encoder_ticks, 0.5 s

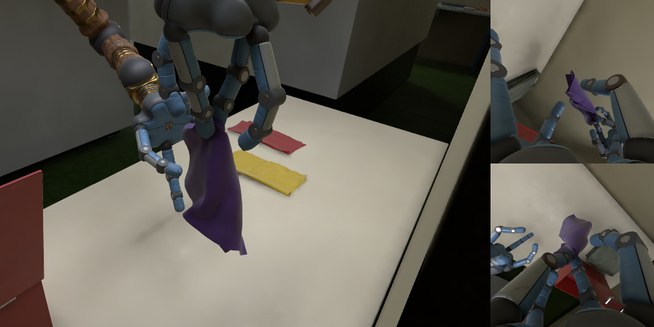R joints 6 86 -75 70 81 -103 160, 761 87 409, 0 -1 -100, -14 -99 1, 0, tips 0 -10 181, 58 0 179, 1 7 183, -58 0 179. L joints 102 47 -123 129 12 -26 -63, 646 210 245, 87 -41 -28, 43 90 0, 50, tips 0 35 179, 146 0 158, 0 -35 179, -146 0 158. Torso joints 453. Base. Camera 1001 -267 598, -40 77 -50, 85 51 9
2120,3027,1196,2842,2965,878,3868,0,0,-10,181,58,0,179,1,7,183,-58,0,179,3209,2579,651,3514,2185,1757,1327,50,0,35,179,146,0,158,0,-35,179,-146,0,158,453,0,0,2048

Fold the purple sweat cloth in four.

2120,3026,1196,2841,2965,878,3868,0,0,17,164,58,0,179,0,-33,155,-57,0,179,3218,2473,619,3511,2025,1696,1393,39,0,29,179,146,0,158,0,-29,179,-146,0,158,453,0,0,2048
